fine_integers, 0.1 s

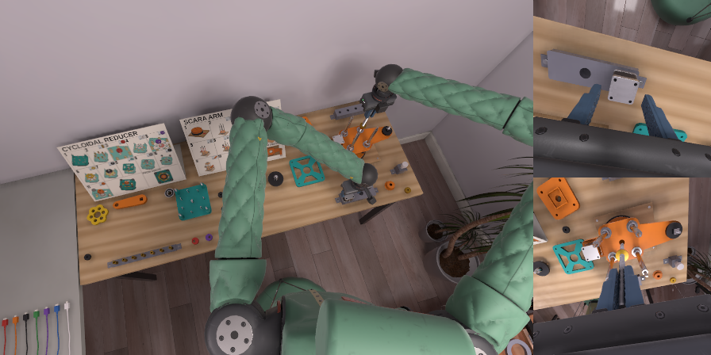R 835 -159 327, 0 0 -100, 34 -94 0, 9. L 596 -145 87, 0 0 -100, -34 94 0, 60. Base. Camera 170 178 1329, 35 3 -94, 8 -100 0
83517,-15867,32692,30935,5341,16,917,59555,-14508,8685,5411,-30943,16,5981,0,0,0

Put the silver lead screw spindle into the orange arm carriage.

83439,-15896,32320,30948,5343,21,8,59548,-14525,8683,5409,-30946,9,5981,2,2,3
